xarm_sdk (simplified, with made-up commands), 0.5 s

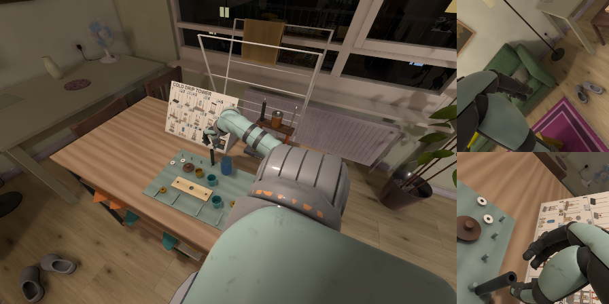R 360 -560 139, 0 -1 -100, 97 -26 0, 29, tips 13 19 104, 20 60 105, 5 60 105. L 461 318 527, 0 0 -100, -100 0 0, 81, tips 13 10 103, 18 -89 104, 3 -90 105. Base. Head -63 46. Camera 30 -72 699, 31 -62 -72, -89 -46 0
right.set_servo_cartesian([360.2, -559.7, 138.9, 179.9, 0.4, 74.9])
right.set_gripper_position(305)
right.move_thumb(12.8, 18.6, 104.4)
right.move_index(20.1, 60.0, 105.2)
right.move_middle(5.0, 60.2, 105.5)
left.set_servo_cartesian([461.4, 318.3, 526.8, -179.9, 0.1, -89.9])
left.set_gripper_position(850)
left.move_thumb(12.7, 10.3, 103.3)
left.move_index(17.8, -89.0, 104.3)
left.move_middle(3.4, -89.5, 105.2)
base.move(0.0, 0.0, 0.0)
head.move(-62.9, 45.8)

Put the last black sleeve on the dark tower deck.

right.set_servo_cartesian([359.6, -559.9, 106.6, 180.0, -0.3, 74.9])
right.set_gripper_position(304)
right.move_thumb(13.0, 18.4, 104.4)
right.move_index(20.1, 60.1, 105.2)
right.move_middle(4.9, 60.3, 105.4)
left.set_servo_cartesian([461.3, 318.3, 526.8, -179.8, 0.1, -89.9])
base.move(0.0, -0.1, 0.0)
head.move(-62.8, 45.8)
